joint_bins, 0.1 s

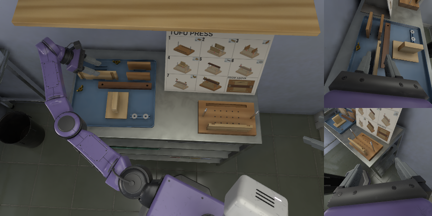R joints 137 74 55 105 121 74 -73, 506 -238 208, 22 73 -64, 96 -29 0, 94. L joints 102 85 78 41 89 131 -150, 414 646 101, 31 -66 -68, -91 -42 0, 40. Torso joints 668. Base. Camera 64 145 1048, 31 16 -94, 44 -90 -1

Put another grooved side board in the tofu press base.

128 128 128 128 128 128 128 255 122 128 126 128 137 121 128 109 128 128 128 128
